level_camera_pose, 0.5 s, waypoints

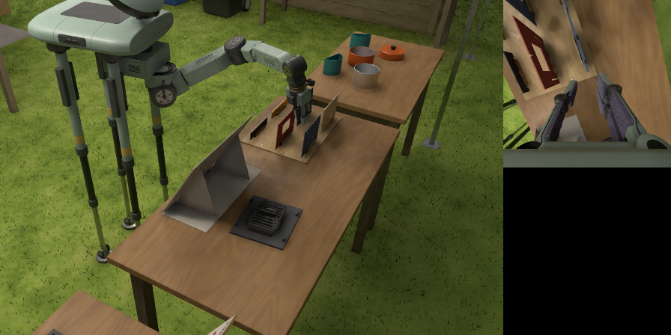R 230 973 1631, 21 96 19, 67 0 -75, 34. Base. Camera 1183, 2 60 80, 100 -3 0
R558743658521596519567500425034 B500500500

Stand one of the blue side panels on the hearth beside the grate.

R573750679514596526587500450034
